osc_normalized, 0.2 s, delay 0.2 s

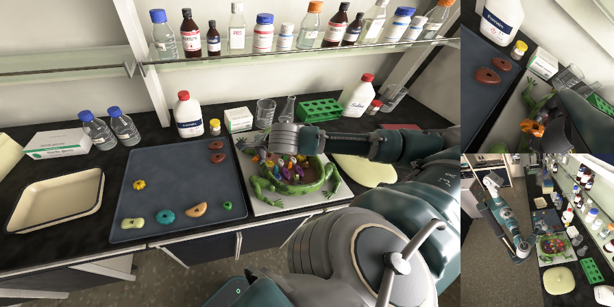R 370 -386 103, 0 -1 -100, 86 -52 1, 12, tips 15 28 124, 15 64 125, 7 44 66, -10 41 59, -21 41 53. Base. Head -38 49. Camera 112 -53 602, 51 -40 -76, -61 -79 0

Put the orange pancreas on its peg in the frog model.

[-0.131, -0.220, -0.012, -0.003, -0.003, -0.035, 1.00, 0.000, 0.000, 0.000, 0.000, 0.000, 0.000, 0.000, 0.000, 0.000, 0.000, 0.000, 0.000, 0.000, 0.000, 0.000, 0.000, 0.000, 0.000, 0.000, 0.000]
